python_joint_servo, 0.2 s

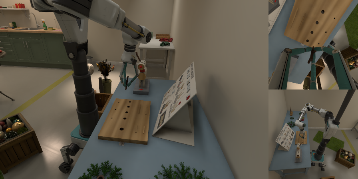R joints 90 38 -113 110 -92 69 64, 369 -86 128, -12 2 -99, -98 -15 11, 6, tips 0 -11 199, 7 4 198, -8 5 198. Torso joints 478. Base. Camera 649 -829 511, -26 85 -46, 95 30 1
arm.servo_j([1.563, 0.656, -1.980, 1.923, -1.609, 1.208, 1.108])
arm.gripper.move(0.006)
arm.move_thumb(0.000, -0.011, 0.199)
arm.move_index(0.007, 0.004, 0.198)
arm.move_middle(-0.008, 0.005, 0.198)
torso.move(0.478)
base.move(0.000, 0.000, 0.000)

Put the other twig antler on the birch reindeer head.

arm.servo_j([1.593, 0.532, -1.905, 1.791, -1.444, 1.286, 1.073])
arm.gripper.move(0.000)
arm.move_thumb(0.000, -0.007, 0.197)
arm.move_index(0.002, 0.001, 0.197)
arm.move_middle(-0.004, 0.002, 0.197)
